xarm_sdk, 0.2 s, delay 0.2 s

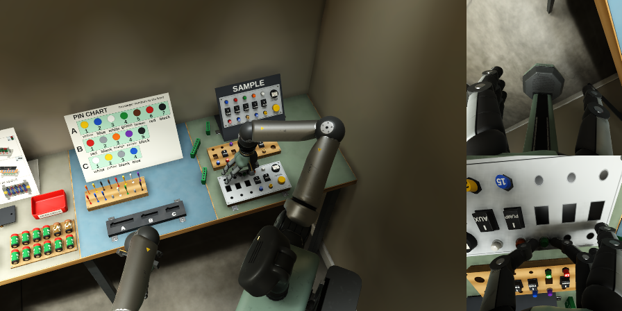R 345 -525 898, 3 2 -100, 76 65 4, 19, tips 0 -19 144, 23 85 141, 0 18 146, -23 85 141. L 484 22 947, 0 0 -100, 0 -100 0, 126, tips 0 76 145, 23 -74 147, 0 -74 147, -23 -74 147. Base. Camera 4 425 2385, 23 -55 -80, -92 -38 0
right.set_servo_cartesian([345.3, -525.0, 898.4, 177.9, 0.4, 130.3])
right.set_gripper_position(129)
right.move_thumb(0.0, -19.0, 144.4)
right.move_index(23.0, 85.3, 141.2)
right.move_middle(0.0, 17.9, 146.3)
right.move_ring(-23.0, 84.7, 141.3)
left.set_servo_cartesian([484.3, 21.6, 946.6, -179.9, 0.2, 0.0])
left.set_gripper_position(850)
left.move_thumb(0.0, 75.7, 144.9)
left.move_index(23.0, -74.0, 146.6)
left.move_middle(0.0, -74.0, 146.6)
left.move_ring(-23.0, -74.0, 146.6)
base.move(0.0, 0.0, 0.0)

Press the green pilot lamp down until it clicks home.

right.set_servo_cartesian([346.2, -523.8, 914.2, 177.9, 0.4, 130.3])
right.set_gripper_position(134)
right.move_thumb(0.0, -19.6, 144.3)
right.move_index(23.0, 101.7, 130.0)
right.move_middle(0.0, 18.4, 146.2)
right.move_ring(-23.0, 102.1, 129.9)
left.set_servo_cartesian([484.2, 21.6, 946.6, -179.9, 0.1, 0.0])
